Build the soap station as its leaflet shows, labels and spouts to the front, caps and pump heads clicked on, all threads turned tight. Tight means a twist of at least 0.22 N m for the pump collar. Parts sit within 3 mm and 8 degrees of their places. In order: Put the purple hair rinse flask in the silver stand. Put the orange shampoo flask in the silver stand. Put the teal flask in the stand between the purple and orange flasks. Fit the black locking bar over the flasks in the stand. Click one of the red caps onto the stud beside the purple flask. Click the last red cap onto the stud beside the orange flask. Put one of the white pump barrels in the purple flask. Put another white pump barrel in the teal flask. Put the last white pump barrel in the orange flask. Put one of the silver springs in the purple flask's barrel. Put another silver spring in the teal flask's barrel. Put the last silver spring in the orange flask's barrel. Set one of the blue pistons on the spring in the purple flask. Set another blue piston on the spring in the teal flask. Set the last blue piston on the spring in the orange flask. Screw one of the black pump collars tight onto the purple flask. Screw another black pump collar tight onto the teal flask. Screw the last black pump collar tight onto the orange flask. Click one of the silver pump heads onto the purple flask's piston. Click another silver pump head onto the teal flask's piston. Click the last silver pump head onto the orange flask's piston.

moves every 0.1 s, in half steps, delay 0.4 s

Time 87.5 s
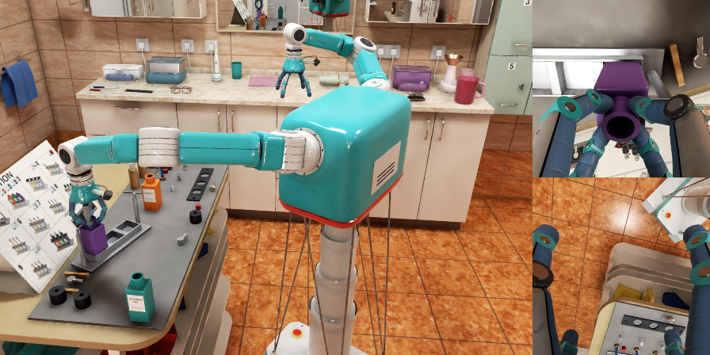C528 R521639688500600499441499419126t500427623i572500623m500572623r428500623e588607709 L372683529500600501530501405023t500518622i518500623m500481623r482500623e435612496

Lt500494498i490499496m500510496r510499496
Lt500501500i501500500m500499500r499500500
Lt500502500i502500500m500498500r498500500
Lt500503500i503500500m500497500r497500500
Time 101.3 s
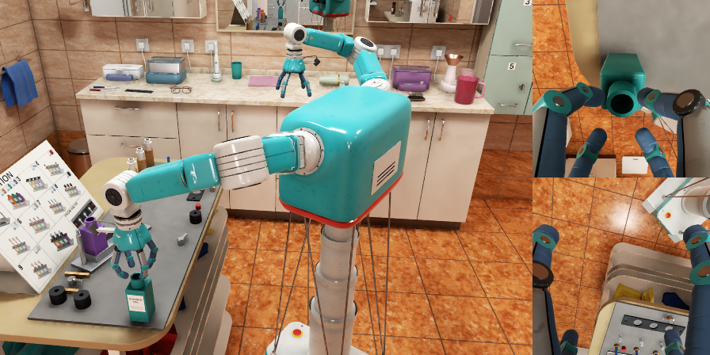C528 R522639688500600499441499419126t500427623i572500623m500572623r428500623e588607709 L419680471500600500437500578043t500528623i528500623m500472623r472500623e483600452

Lt500494500i495500500m500505500r505500500
Lt500494500i495500500m500505500r505500500
Lt500494500i495500500m500505500r505500500
Lt500499500i495500500m500501500r505500500
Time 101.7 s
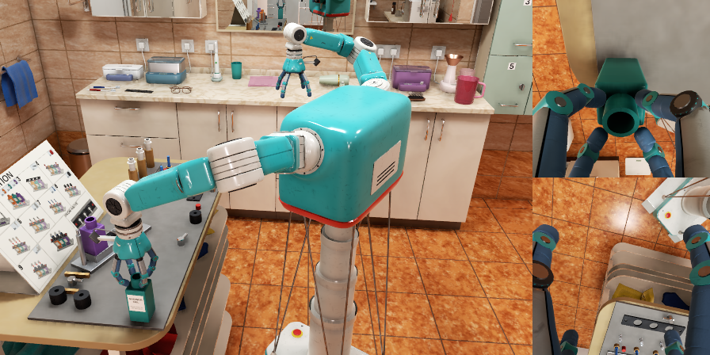C528 R522639688500600499441499419126t500427623i572500623m500572623r428500623e588607709 L419686471500600500439500579037t500524624i526500623m500474623r474500623e481602452

Lt500497499i498500499m500503499r502500499
Lt500488494i486500493m500516493r515500493
Lt500479488i474500484m500528484r527500484
Lt500474483i467500477m500535476r534500476
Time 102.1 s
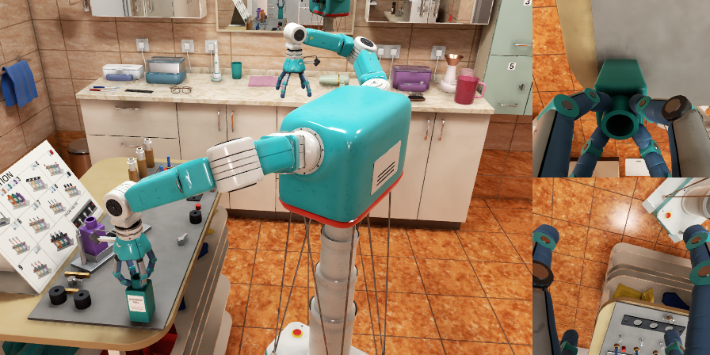C528 R522639688500600499441499419126t500427623i572500623m500572623r428500623e588607709 L419686471500600500439500579027t500518624i521500623m500478624r479500624e481602452

L500490500i468500478m500534477r533500477
L500476503t500476485i469500479
L493464514500510500500r532500478
L484460534500526500500
L470456558500544500500
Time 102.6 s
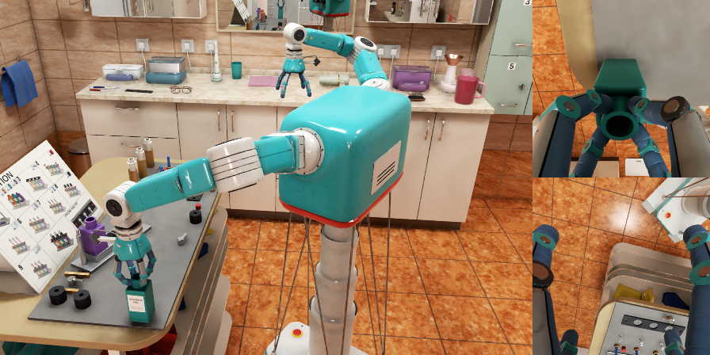C528 R522639688500600499441499419126t500427623i572500623m500572623r428500623e588607709 L419686471500600500439500579024t500517623i519500622m500479623r481500623e481602452

L460454574500556500500
L456450582500562500500
L454448586502566499500
L456448588502566499500
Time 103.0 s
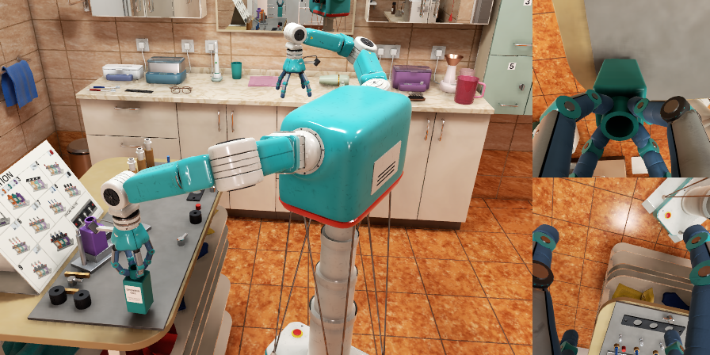C528 R522639688500600499441499419126t500427623i572500623m500572623r428500623e588607709 L417680475500600500446500584023t500516623i518500622m500480623r481500623e480601452

L456448588500566500500
L456448588500566500500
L454448586500566500500
L456450585500566500500
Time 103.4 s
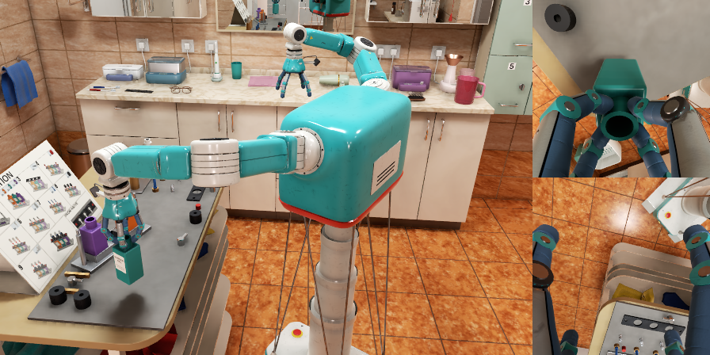C528 R522639688500600499441499419126t500427623i572500623m500572623r428500623e588607709 L407669492500600500490500599023t500516623i518500622m500480623r481500623e469602457

L456450585500566500500e443494570
L456448588502568499500
L454448589501568502500
L456472585501566502500
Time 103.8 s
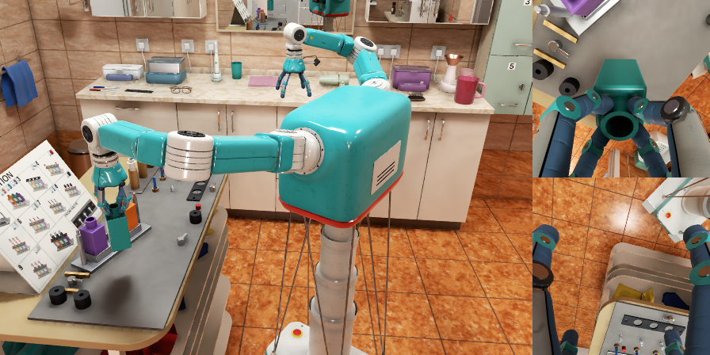C528 R521639688500600499441499419126t500427623i572500623m500572623r428500623e588607709 L397658511500600499539500592023t500516623i518500622m500480623r481500623e454604468

L459508580500562500500
L470548561500548500500
L484582531500526500500
L495592507
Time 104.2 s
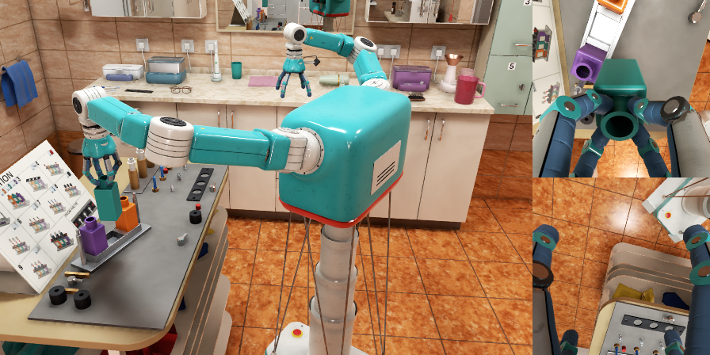C528 R521639688500600499441499419126t500427623i572500623m500572623r428500623e588607709 L387648530500600500579500561023t500516623i518500622m500480623r481500623e442603485

L500582497501502502500
L503562497
L503544500
L502526499e498504501
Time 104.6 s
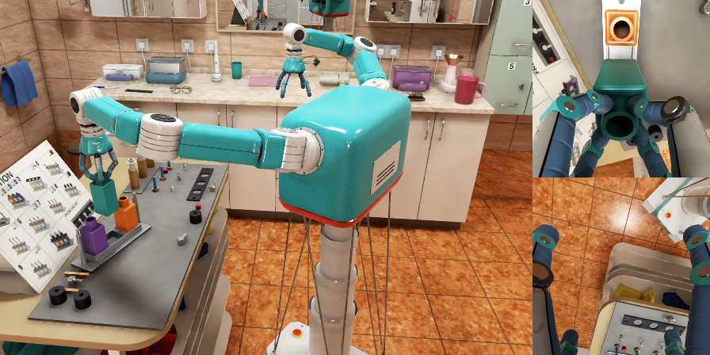C528 R521639689500600499441499419126t500427623i572500623m500572623r428500623e588607709 L380657543501600500595499530023t500516623i518500622m500480623r481500623e435608498

L502508499
hold
hold
hold
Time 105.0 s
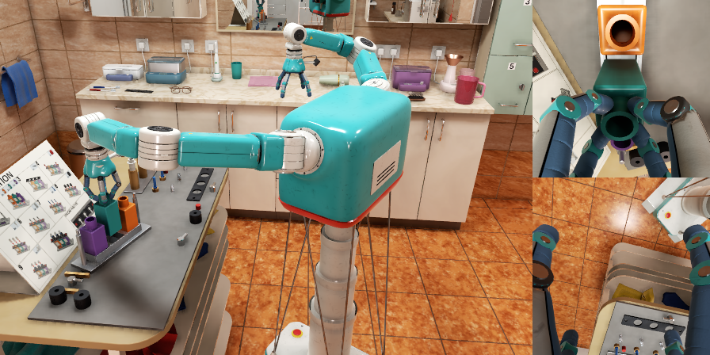C528 R521639688500600499441499419126t500427623i572500623m500572623r428500623e588607709 L380672543500600500596500530023t500516623i518500622m500480623r481500623e434613497

hold
hold
L503496497
hold
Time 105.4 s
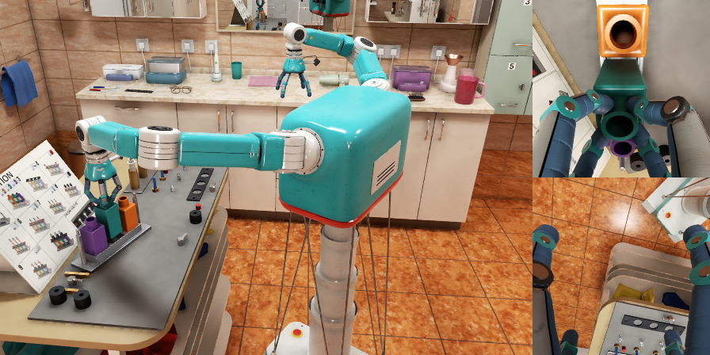C528 R521639688500600499441499419126t500427623i572500623m500572623r428500623e588607709 L380674543500600500596500530023t500516623i518500622m500480623r481500623e434613497

hold
hold
L503504497
L505512496
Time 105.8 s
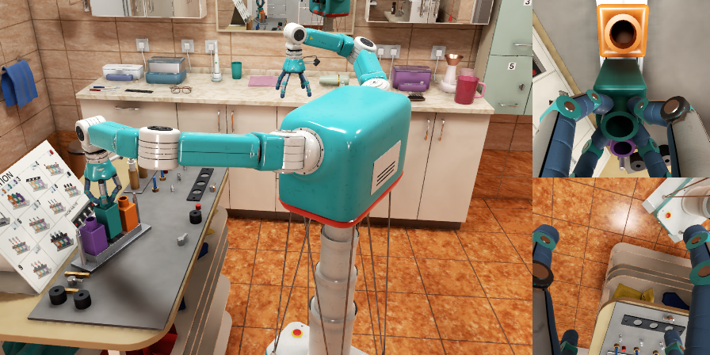C528 R521639688500600499441499419126t500427623i572500623m500572623r428500623e588607709 L380674543500600500595500530023t500516623i518500622m500480623r481500623e434613497

L503510497500498500500
L502508499
L502514499
L502524499i469499480r532499477
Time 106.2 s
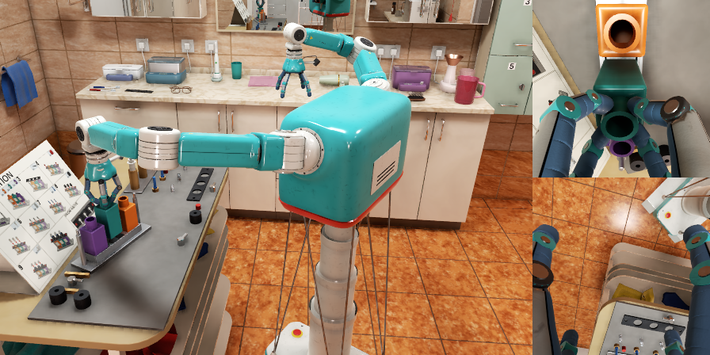C528 R521639688500600499441499419126t500427623i572500623m500572623r428500623e588607709 L380674543500600500595500530023t500516623i518500622m500480623r481500623e434613496

L502526499
L502524499
L502514499
hold
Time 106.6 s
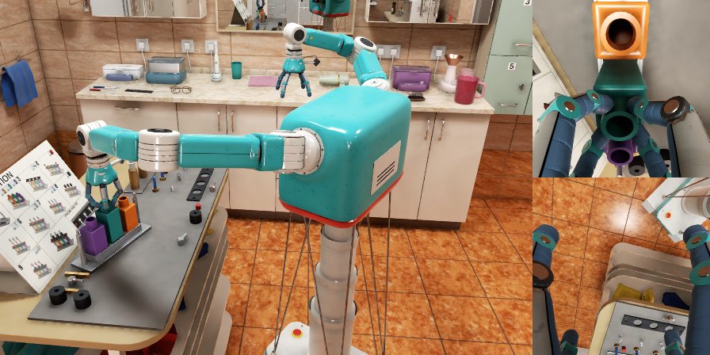C528 R521639688500600499441499419126t500427623i572500623m500572623r428500623e588607709 L380678543500600500595500531023t500516623i518500622m500480623r481500623e434614496

Li469499480r532499478
hold
L502500499t500482490i476499486m500527485r525499485
Lt500493497i491500496m500510496r509500496
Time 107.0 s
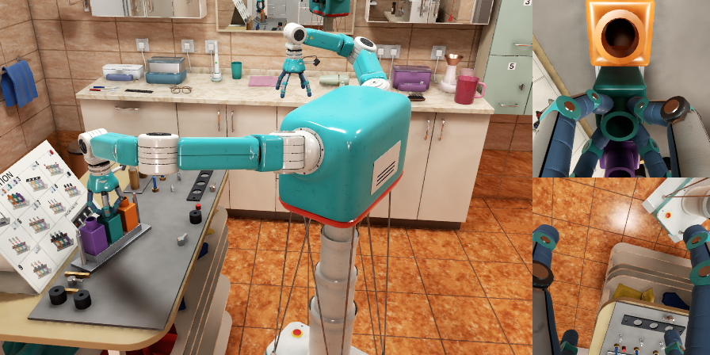C528 R522639688500600499441499419126t500427623i572500623m500572623r428500623e588607709 L380683543500600500595500530023t500516623i518500622m500480623r482500622e434616497

Lt500501500i501500500m500499500r499500500
Lt500502500i502500500m500498500r498500500
Lt500503500i503500500m500497500r497500500
Lt500504500i503500500m500496500r497500500
Lt500510499i509500500m500492500r492500500
Lt500508499i507500500m500495500r494500500
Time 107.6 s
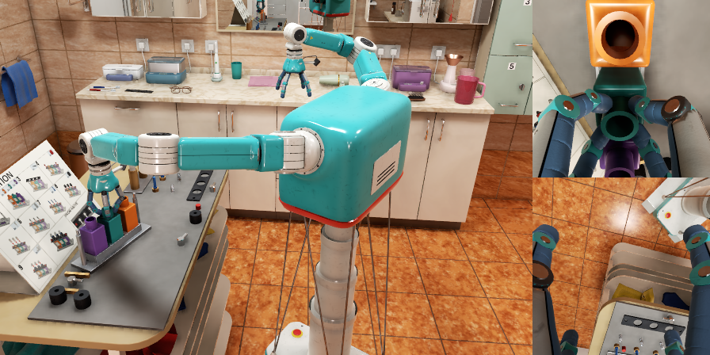C528 R522639688500600499441499419126t500427623i572500623m500572623r428500623e588607709 L380683543500600500595500530027t500518623i520500623m500478623r480500623e434616497

Lt500505500i504500500m500498500
hold
L502494499
L502480499
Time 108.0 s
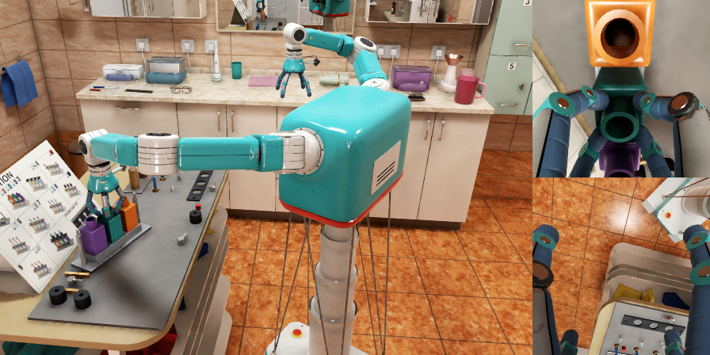C528 R521639688500600499441499419126t500427623i572500623m500572623r428500623e588607709 L380683543500600500595500531039t500525623i525500623m500473623r475500623e434617497

L502460499
L501434502i500500501
L506420508500494500500t500504500i505500501m500495500r495500500
L526442541500474500500t500513500i513500500m500487500r487500500
L548480577500454500500t500521500i521500500m500479500r479500500
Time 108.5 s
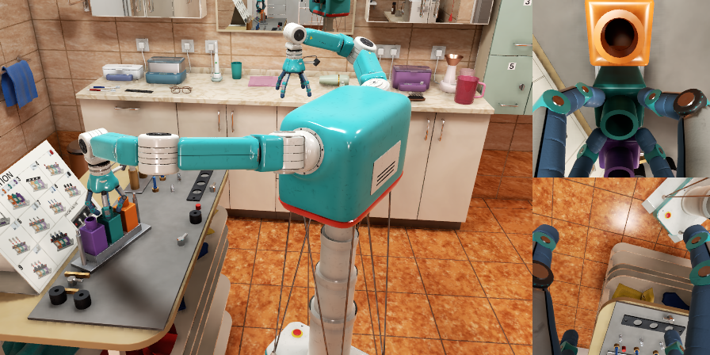C528 R521639688500600499441499419126t500427623i572500623m500572623r428500623e588607709 L380682543500600500595500531043t500528623i528500623m500472623r472500623e434616496

L559508597500442500500t500519500i519500500m500481500r481500500
L560522601500438500500e488498549
L562526601500438500500e487498560
L564526603500438500500t500501500
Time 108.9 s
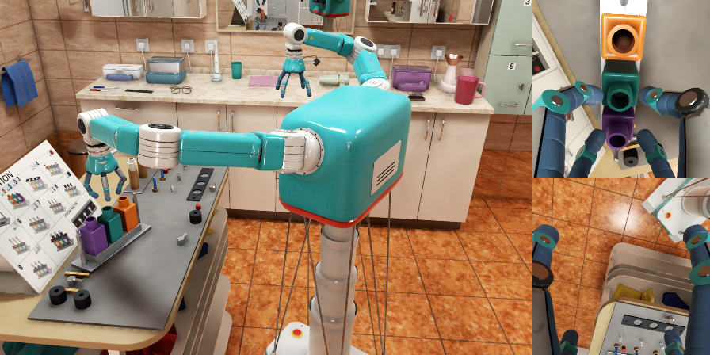C528 R522639688500600499441499419126t500427623i572500623m500572623r428500623e588607709 L383669547500600500592500539051t500532623i532500623m500468623r468500623e434611497

L561526600501438502500
L564528600501436502500
L564528600500436500500
L562526601500436500500
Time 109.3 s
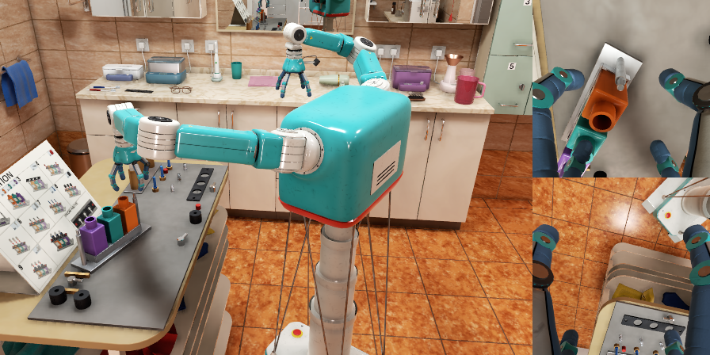C528 R521639688500600499441499419126t500427623i572500623m500572623r428500623e588607709 L395673569500600500567500575087t500551623i550500624m500450623r450500623e432610507

L561526600501438502500
L561526600501438502500e515512594
L563526599500438500500e523512600
L562526601501438502500
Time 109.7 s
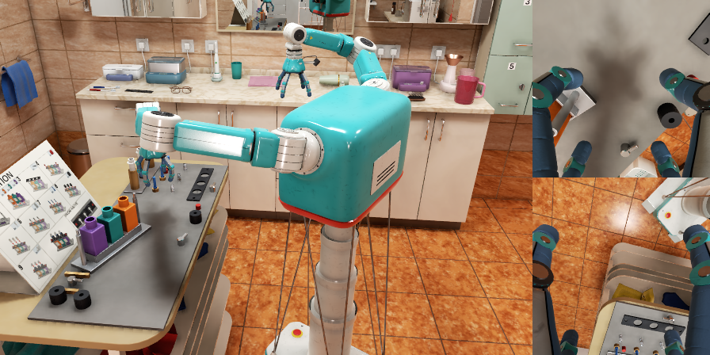C528 R521639688500600499441499419126t500427623i572500623m500572623r428500623e588607709 L408679591500600500525500597088t500551623i551500623m500450623r449500623e430613524

L563528599501438502500
L559532591501442502500
L543548568501456502500
L526564541500474500500
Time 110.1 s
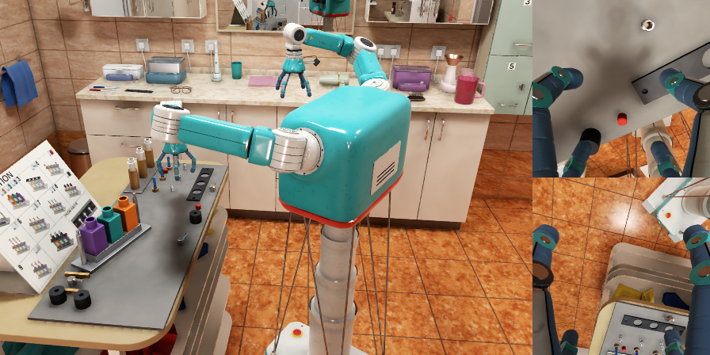C528 R521639688500600499441499419126t500427623i572500623m500572623r428500623e588607709 L421686613500600499479501598088t500551623i551500623m500450623r449500623e433616545

L511560514502488499500
L504542502
L502520499
L502504499
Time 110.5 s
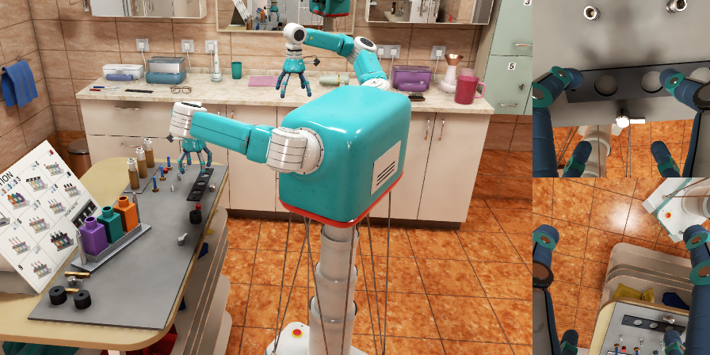C528 R522639688500600499441499419126t500427623i572500623m500572623r428500623e588607709 L433694633500600500441500581088t500551623i551500623m500450623r449500623e442622564

hold
hold
L500512497
L499528498
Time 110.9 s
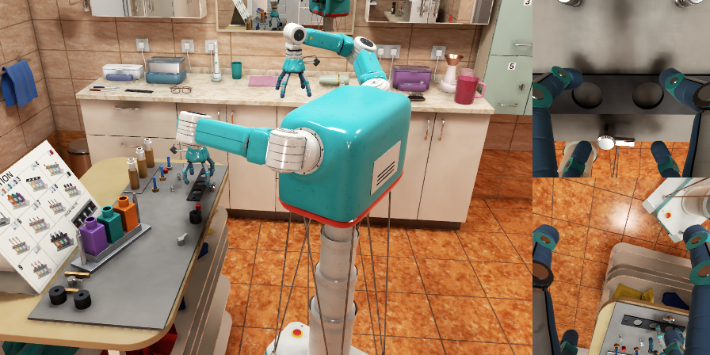C528 R521639688500600499441499419126t500427623i572500623m500572623r428500623e588607709 L434704635501600500437500578088t500551623i551500623m500450623r449500623e444629567

L499536498
L499532498
L500518497
hold
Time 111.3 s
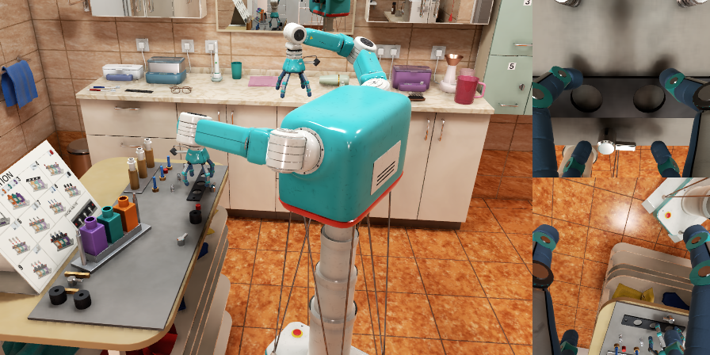C528 R521639688500600499441499419126t500427623i572500623m500572623r428500623e588607709 L434707635501600500437500578088t500551623i551500623m500450623r449500623e444630567

hold
Lt500495500i496500500m500504500r504500500
Lm500505500r505500500
Lt500495500i496500500m500505500r505500500
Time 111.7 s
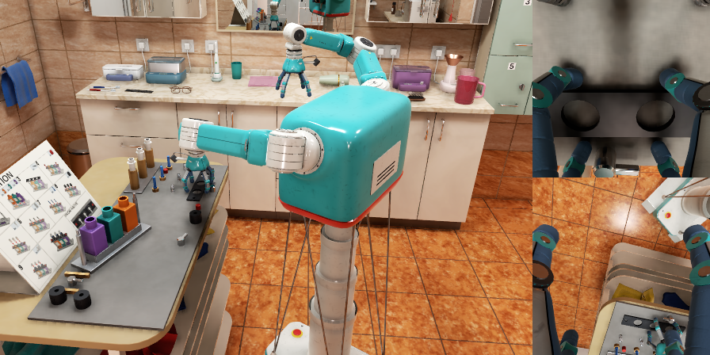C528 R521639688500600499441499419126t500427623i572500623m500572623r428500623e588607709 L434713635501600500437500578088t500551623i551500623m500450623r449500623e445634568

Li495500500m500505500r505500500
Lt500496500i495500500m500505500r505500500
Lt500496500i495500500m500505500r505500500
Lt500495500i495500500m500505500r505500500
Lt500495500i495500500m500505500r505500500
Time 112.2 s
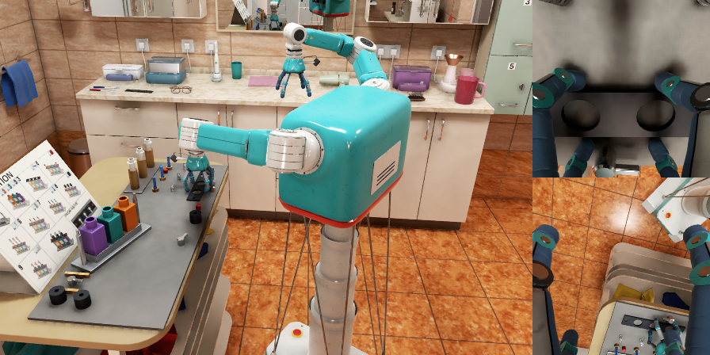C528 R521639688500600499441499419126t500427623i572500623m500572623r428500623e588607709 L434713635500600500437500578078t500545623i547500623m500454623r454500623e445634568

Lt500500499i495500500m500505500r501500500
Lt500499500i498500500m500502500r502500500
Lt500489498i485500497m500515497r516500497
Lt500478494i471500491m500529491r530500491
Lt500472491i463500485m500537485r537500485
Lt500478493i468500488m500532488r531500488
Lt500478493i467500487m500532487r532500487
Lt500478492i466500486m500534486r533500486
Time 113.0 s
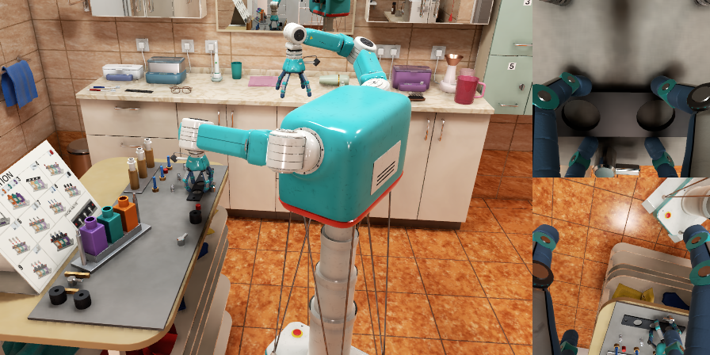C528 R521639688500600499441499419126t500427623i572500623m500572623r428500623e588607709 L434712635500600500437500578068t500541623i541500623m500460623r460500623e445634568

Lt500477492
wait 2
L500486497
L500468497
L500444500
L500424500
L500406497
